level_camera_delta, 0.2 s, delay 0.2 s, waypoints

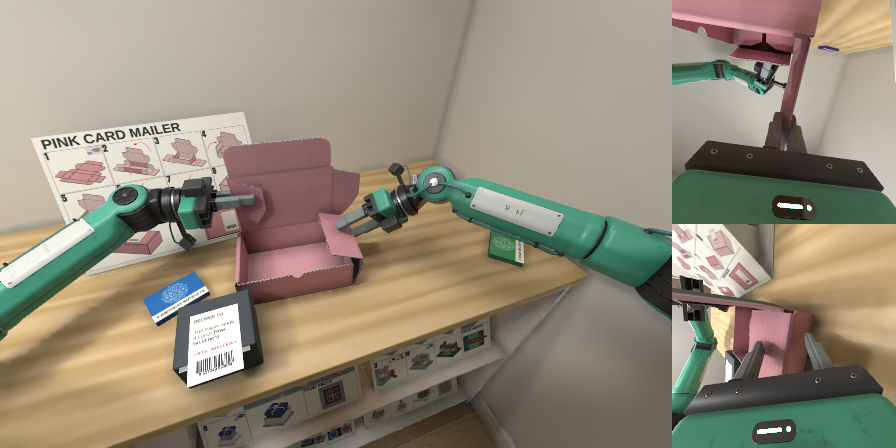R 31 410 476, -81 58 6, 54 71 45, 60. L -178 321 469, 98 2 22, -22 -4 98, 8. Base. Camera 489, 0 64 77, 100 0 0

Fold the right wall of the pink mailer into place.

R476510498520515477499 L502508500498499502492 B500500500
